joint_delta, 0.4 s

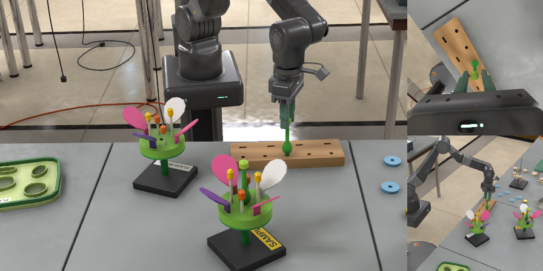R joints -24 47 67 0 67 -36, 627 176 132, 0 0 -100, 87 -50 0, 31. Torso joints 481. Camera 1963 -106 878, -87 5 -50, 9 99 -6

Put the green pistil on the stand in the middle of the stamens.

R499500499500501501484
